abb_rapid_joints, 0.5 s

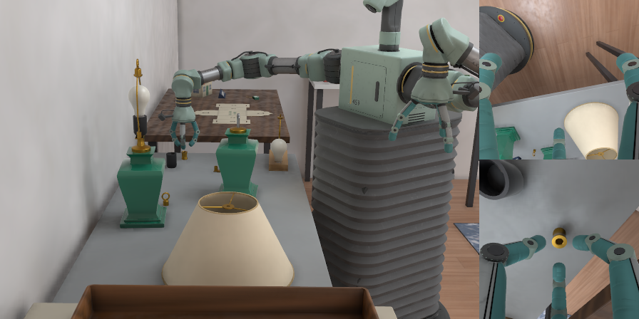R joints 78 71 -88 66 -118 95 -93, 459 -605 782, 0 0 -100, -51 -86 0, 39, tips 0 -27 146, 24 14 146, -24 14 146. L joints 122 85 -87 122 -140 162 47, 289 436 1037, 0 0 -100, 22 97 0, 142, tips 0 82 147, 71 -41 147, -71 -41 147. Torso joints 277. Base. Camera 1379 1426 1421, -47 -83 -30, -87 50 1
T_ROB_R: MoveAbsJ [77.8,70.8,-88.4,65.9,-117.9,94.5,-92.8], vmax, fine, tool0;
T_ROB_R: g_MoveTo 38.8;
T_ROB_R: Set_thumb [0.0,-27.4,146.2];
T_ROB_R: Set_index [23.7,14.0,146.3];
T_ROB_R: Set_middle [-23.8,13.6,146.3];
T_ROB_L: MoveAbsJ [122.3,85.4,-86.9,122.2,-140.1,162.3,46.7], vmax, fine, tool0;
T_ROB_L: g_MoveTo 142.1;
T_ROB_L: Set_thumb [0.0,82.0,146.6];
T_ROB_L: Set_index [71.1,-41.0,146.5];
T_ROB_L: Set_middle [-71.1,-41.0,146.5];
Set_torso [277.3];
Set_base [0.0,0.0,0.0];

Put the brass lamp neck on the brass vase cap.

T_ROB_R: MoveAbsJ [72.2,68.9,-87.8,63.4,-115.5,88.3,-90.9], vmax, fine, tool0;
T_ROB_R: g_MoveTo 36.0;
T_ROB_R: Set_thumb [0.0,-26.0,146.8];
T_ROB_R: Set_index [22.5,12.7,146.9];
T_ROB_R: Set_middle [-22.5,13.3,146.9];
Set_base [-0.2,0.0,0.0];
